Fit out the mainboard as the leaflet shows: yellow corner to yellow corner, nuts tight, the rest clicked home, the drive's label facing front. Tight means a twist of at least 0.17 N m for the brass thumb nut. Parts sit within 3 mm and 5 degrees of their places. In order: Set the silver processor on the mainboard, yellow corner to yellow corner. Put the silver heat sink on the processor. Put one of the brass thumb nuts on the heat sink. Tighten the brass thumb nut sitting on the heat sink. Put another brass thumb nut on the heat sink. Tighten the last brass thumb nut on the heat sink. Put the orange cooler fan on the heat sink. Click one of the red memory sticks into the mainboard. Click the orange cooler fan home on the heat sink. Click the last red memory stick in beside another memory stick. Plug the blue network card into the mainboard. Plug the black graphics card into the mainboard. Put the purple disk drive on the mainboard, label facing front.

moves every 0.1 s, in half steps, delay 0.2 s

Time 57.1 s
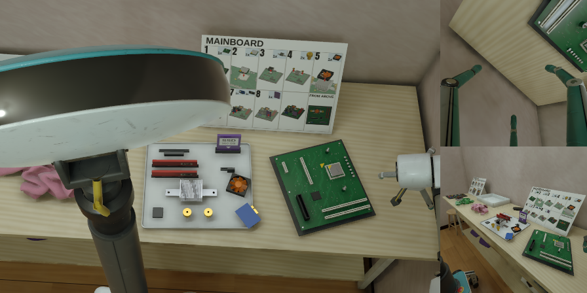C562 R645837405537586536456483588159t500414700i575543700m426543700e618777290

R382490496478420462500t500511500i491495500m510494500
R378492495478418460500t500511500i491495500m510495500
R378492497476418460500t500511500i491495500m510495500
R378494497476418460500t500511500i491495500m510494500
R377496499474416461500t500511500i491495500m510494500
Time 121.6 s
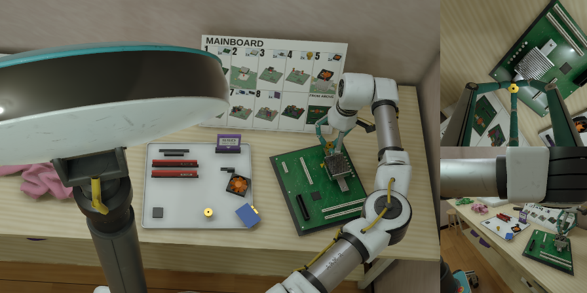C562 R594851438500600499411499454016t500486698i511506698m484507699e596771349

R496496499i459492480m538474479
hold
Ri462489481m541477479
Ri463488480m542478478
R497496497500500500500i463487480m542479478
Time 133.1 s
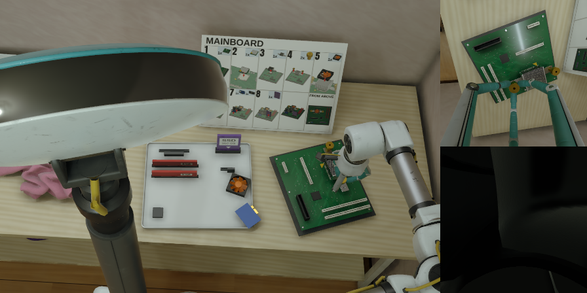C562 R598842405506599510554489583019t500486698i513509700m485509699e614762311

R508510502
hold
R498500498
hold
Rm517494494
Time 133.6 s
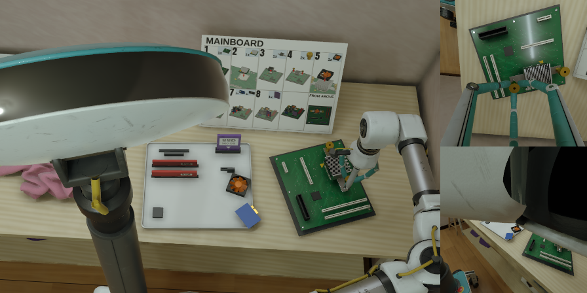C562 R603846406500600500546500589018t500486698i513509700m486509699e612762318

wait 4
R497496497
hold
Ri480490492
hold
hold
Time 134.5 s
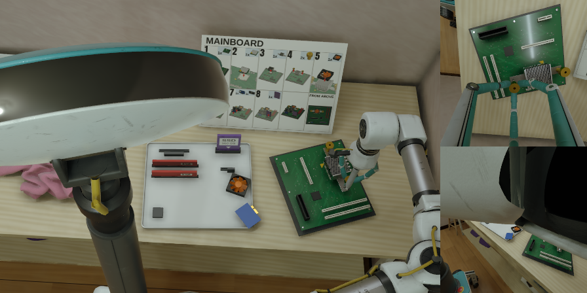C562 R603846406500600500546500589018t500486698i513509700m486509699e612762318

hold
R497502497
R495504497
R495508495
R495508495
hold
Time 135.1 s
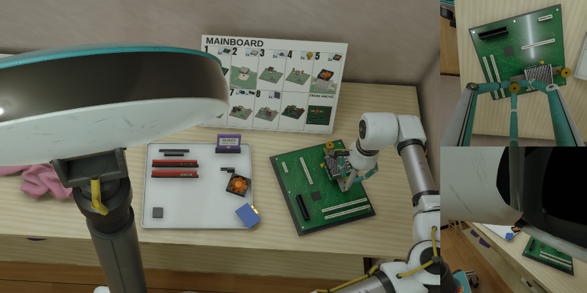C562 R603846406500600500546500589019t500486698i513509700m486509699e612763318

R497504497
R496504499
R496504499
R498504500
R498502498
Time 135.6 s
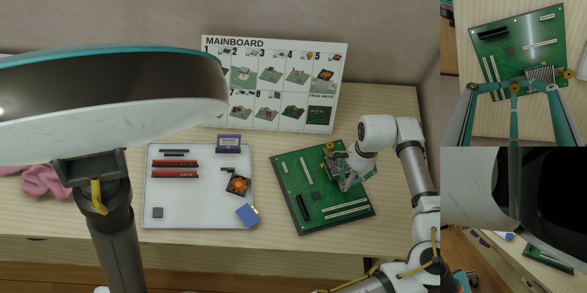C562 R602848406500600500546500589019t500486698i513509700m486509699e612763317

R498502498
R498504498
R498506498
R498496498
hold
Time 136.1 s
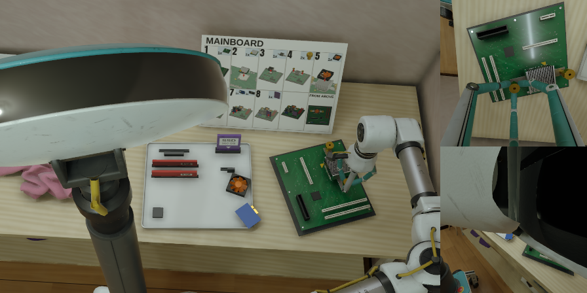C562 R602849406500600500546500589019t500486698i513509700m486509699e612764318

hold
hold
R496496499t500510497i479489491
hold
hold
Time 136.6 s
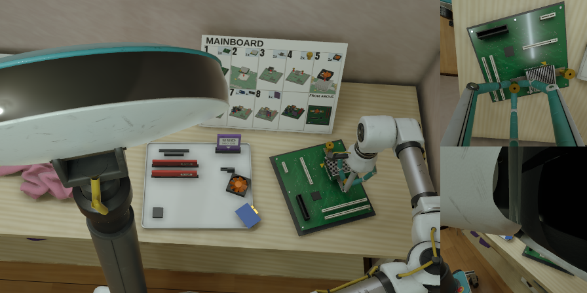C562 R603849406500600500546500589019t500486698i513510700m486509699e612764317

R497498497
R499500496
hold
R500500498
R500502500
R498502502
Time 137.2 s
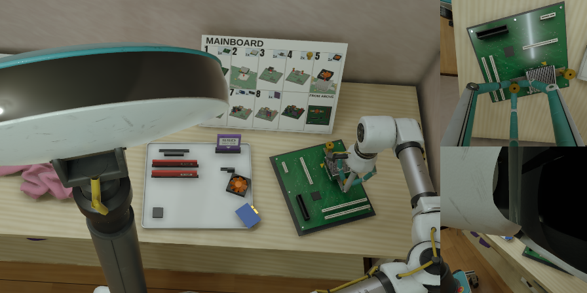C562 R603849406500600500546500589019t500486698i513510699m486509699e612764317

R496502501
R494500501
R492500498m518495495
R493500496
R495500495
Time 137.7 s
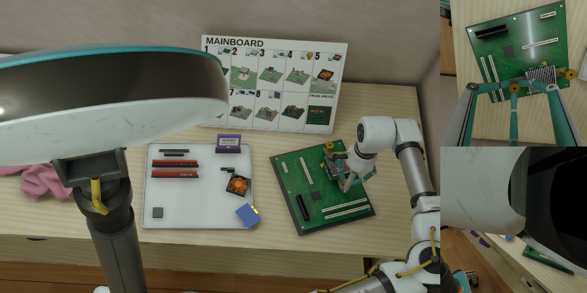C562 R603850406500600500546500589019t500486698i513509699m486509699e612764318

R495500493
R499500494
R501500494
R503500497
R502500498m519492493
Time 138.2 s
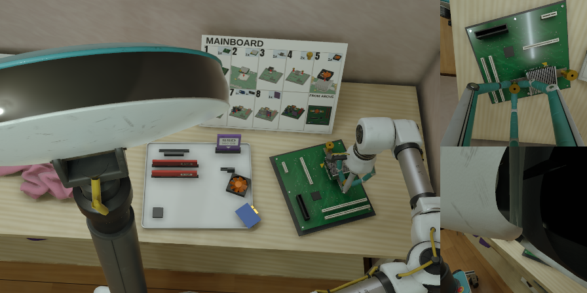C562 R602851406501600500546499589019t500487698i512510699m485511700e612764317

R502500502
R499500504
R495500503i478490491m517494494
R493500503
R492498498
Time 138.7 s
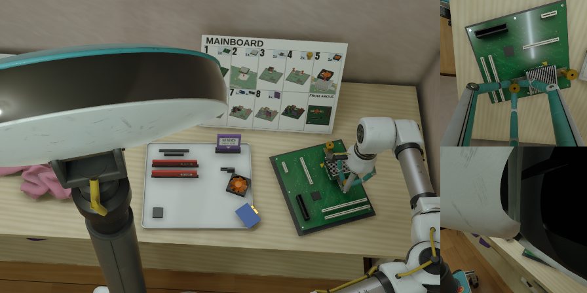C562 R603851406500600500546500589019t500486698i513509699m486510699e612764318

R493498496
R494498492
R497498493
R499498496
R500498498
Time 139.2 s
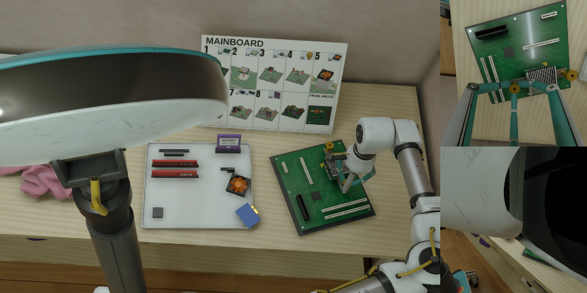C562 R602851406501600500546500589019t500487698i512510699m485511699e612764318

R500498500
hold
Ri480488492m519492494
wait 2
Ri479490491m518494494
R500498500500506502500
R500498500500546502500
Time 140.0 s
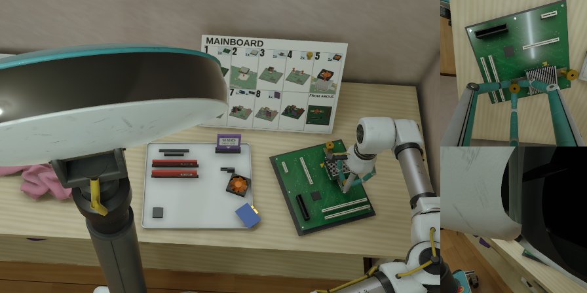C562 R602851406500600500546500589019t500487698i513510699m486510699e612765318

R500498500500592500500
R500498500500628500500
R500498500500644500500m517492494e499496504
R500498498500652500500
R500498498498654500500i477493491m516490494
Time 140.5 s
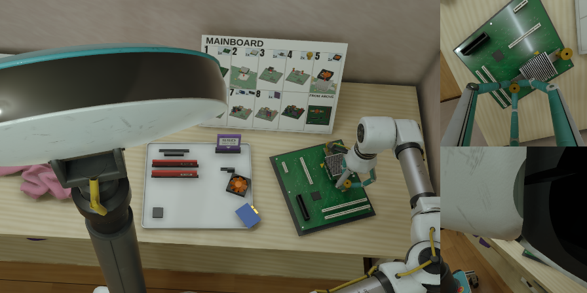C562 R602851406500600500582500557019t500486699i514508699m487511699e612765318

R501498496498654500500
R499498496498654500500i476495492m515489494e499494504
R499498496498654498500
R499498494498654498500
R499498494498654498500i476496492m514489494
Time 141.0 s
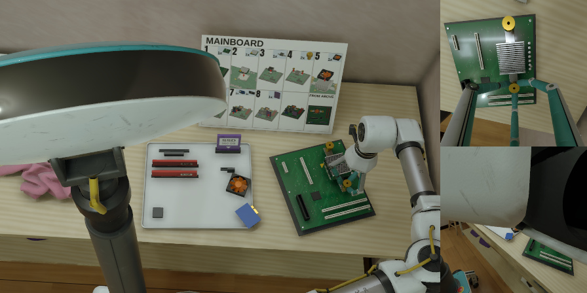C562 R603851407499600500591501458018t500486699i514507699m487511699e612764318

R497498493500654500500e500496500
R497498493500654500500
R495498493500654500500
R495498495498654500500
R495498495498654500500
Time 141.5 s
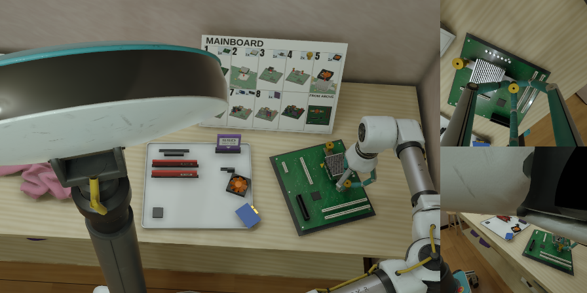C562 R603851407500600500508500400018t500485699i513507699m486509699e612762318

R495498497498654500500
R493498496498654500500
R493496496500654500500i479496492m515491494
R492496498500654500500
R494496499500654500500
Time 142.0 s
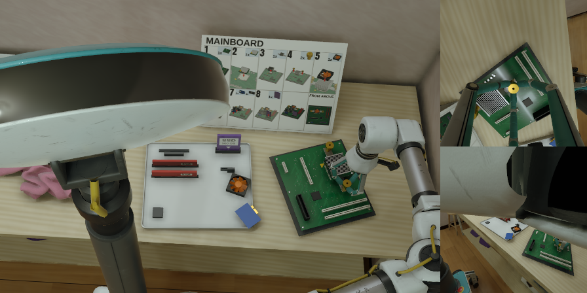C562 R603851406500600500417500444018t500485699i512508699m485509699e612762318

R494498499500654500500i480495493m517490494
R494498501500654500500
R494496501500654500500
R496496501500654500500
R496498501500638500500t500509498i485496495m513493496
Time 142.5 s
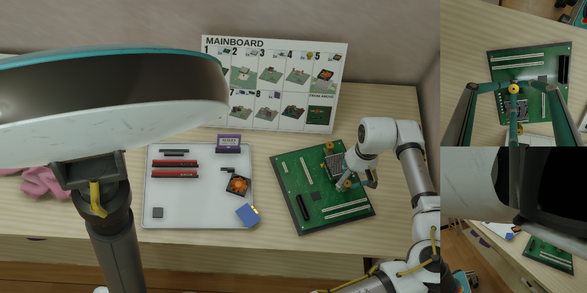C562 R603851406500600500410500545019t500485699i511508699m484509699e612763318

R498498502500558500500t500503499i495499498m504498499
R498498500500466500500t500499500i501500500m499500500
R498498500500394500500t500499500i501501500m499500500
R498498500500360500500t500498500i501501500m498501500
R498496500500348500500t500498500i501501500m498502500e501506504
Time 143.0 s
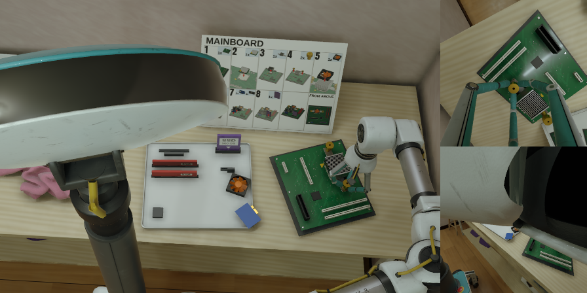C562 R603851406500600500440500580022t500484699i513509699m483509699e612763318

R497496497500344500500t500497500i502501500
R497496497500342500500m500501500
R497496497500340500500m501500500e500502500
R498496498500340500500t500499500i502500500
R498498500502342500500t500499500i503500500m499500500
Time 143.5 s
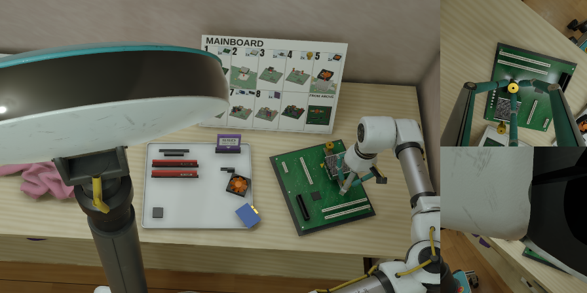C562 R603851406500600500401500489027t500480699i515511699m481510699e612765318

R498498500502342500500t500499500m499500500
R498498500500342500500t500499500m499501500
R497496497500342500500i501500500e500504500
R497496497500342500500
R497496497500342500500
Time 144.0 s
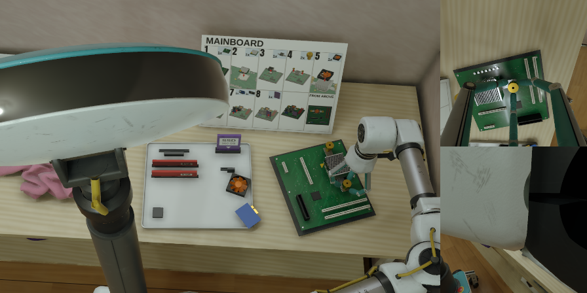C562 R603851406500600500464500407030t500479699i518511699m481511699e612766318

R498498498500340500500
R498498498502340500500
R498498498502342500500e502504502
R497496497502342502500
R496496499500342500500
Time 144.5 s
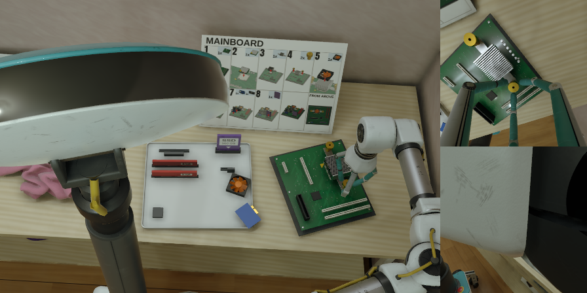C562 R603851406500600500567500425031t500479699i519511699m481511699e612767318

R498496500500342500500
R498496498500342500500e499504504
R498498498500342500500
R498498500500340500500t500502500i498499500m502499500
R496498499500340500500t500504500i496497500m504498500
